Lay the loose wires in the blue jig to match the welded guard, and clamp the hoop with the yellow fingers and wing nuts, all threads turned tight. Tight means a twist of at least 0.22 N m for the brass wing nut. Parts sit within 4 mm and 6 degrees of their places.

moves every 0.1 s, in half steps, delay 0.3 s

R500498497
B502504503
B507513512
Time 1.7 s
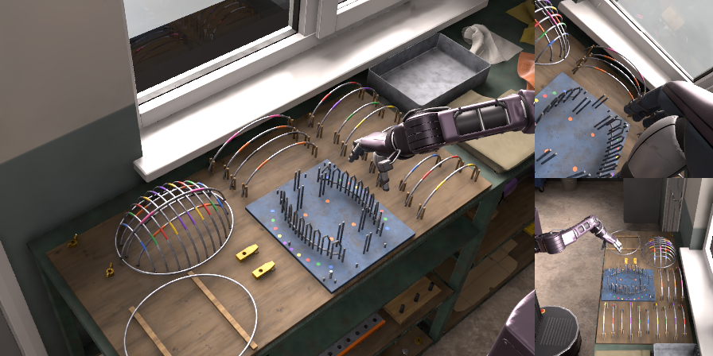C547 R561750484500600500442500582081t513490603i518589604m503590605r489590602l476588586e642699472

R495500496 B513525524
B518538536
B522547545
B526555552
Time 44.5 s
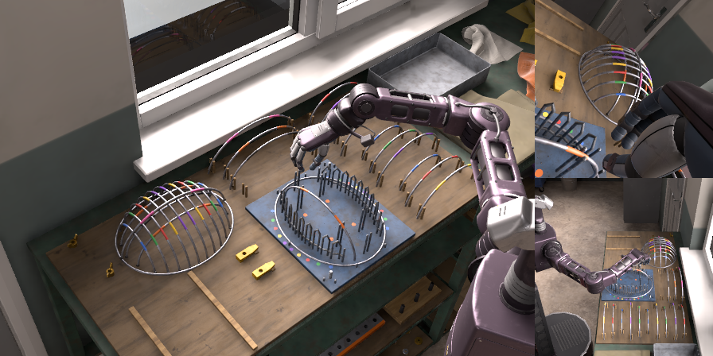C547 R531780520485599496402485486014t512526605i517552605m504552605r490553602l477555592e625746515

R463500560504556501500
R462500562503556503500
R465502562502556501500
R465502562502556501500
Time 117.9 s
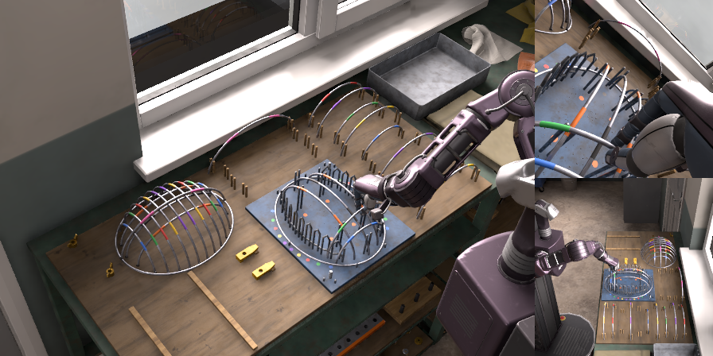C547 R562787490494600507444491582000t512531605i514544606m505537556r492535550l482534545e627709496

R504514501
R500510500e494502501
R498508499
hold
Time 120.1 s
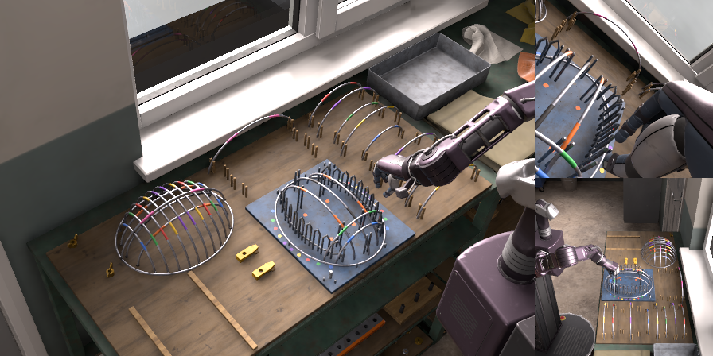C547 R579780505492599510445488583006t512526605i513552606m506537561r492533555l482533548e653706497

R611500589506504502500e645596482
R608502586506504502500e626590467
R601504578504504501500
R578514559504502501500
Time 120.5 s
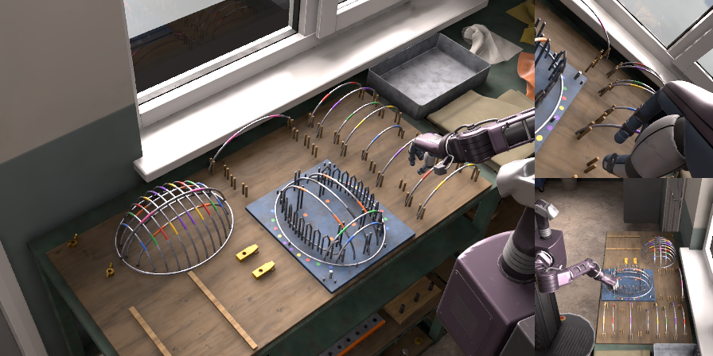C547 R601780523491599513447484583006t512526605i513552606m506537562r492534555l482533550e684722497

R549524538
R522520518
hold
R498500499501502498500
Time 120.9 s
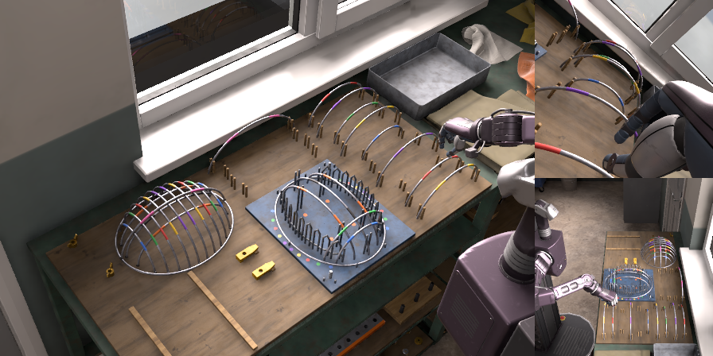C547 R618782535489598515448482583006t512526605i513552606m506537562r492534555l482533550e699734491

hold
hold
R498500499
R498510499
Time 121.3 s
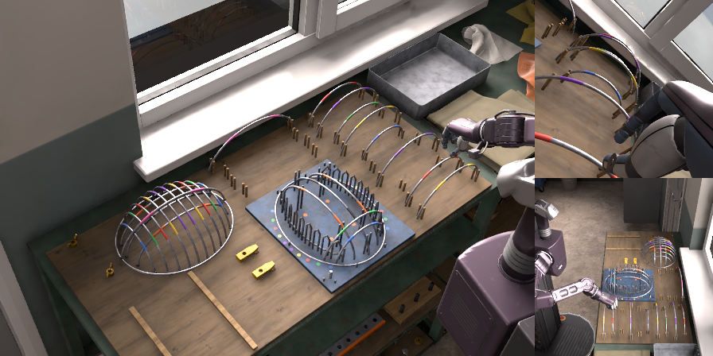C547 R619783536490598516449482584006t512526605i513552606m506537562r492534555l482533550e700735490

R498526499
R498538499
R497542500499498502500
R498534499
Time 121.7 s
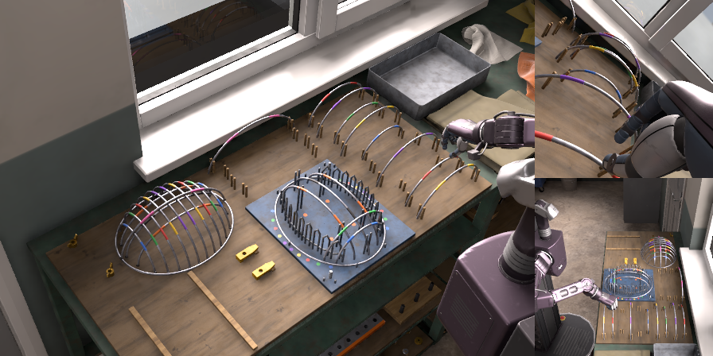C547 R619786536490598516449482584006t512526605i513552606m506537562r492534555l482533550e700736491

hold
hold
R497498497
hold
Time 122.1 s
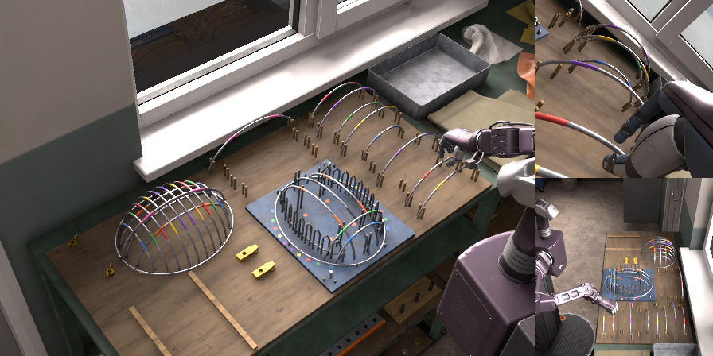C547 R619792536489598515448482583006t512526605i513552606m506537562r492534555l482533550e699739492

Rt500506500i501494500
hold
Rt500506500i501493500
Rt500506499i500494499
Rt500503499i500496499
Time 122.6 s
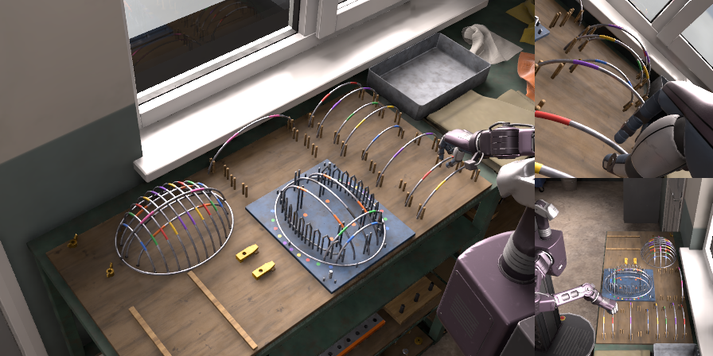C547 R619792536489598515448482583002t512528605i513550606m506537562r492534555l482533550e699738492

Rt501507497i501493497m500500499r500500499l500500499
Ri501493497m500500497r500500497l501500498
Rt501508498i501493498
R498496499i501493498m500500497l501500498
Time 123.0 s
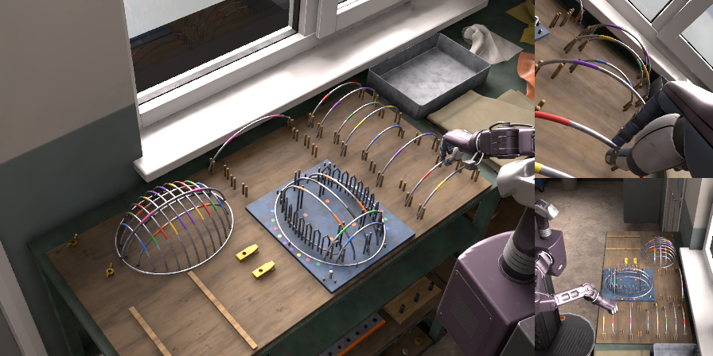C547 R619792536489598515448482583000t512532605i514546606m506537562r492534555l482533550e699738492

R498490499m500500497r500500498l500500498
R498478499
R498462499
R498450499m500500499r499501498l500501499
